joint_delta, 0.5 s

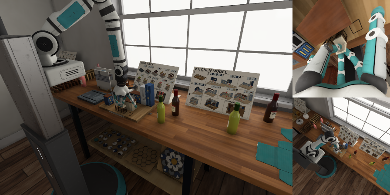R joints 36 47 129 42 12 99, 345 -162 94, 0 17 -99, -100 -5 -1, 8, tips 0 -11 147, 100 -32 140, 7 11 147, -8 10 147, -89 -29 145. Torso joints 867. Base. Camera -323 -886 614, 71 54 -45, 58 -81 -6

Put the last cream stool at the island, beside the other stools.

R500500500500500500508t500495499i507498496m502502500r498503499l480493487
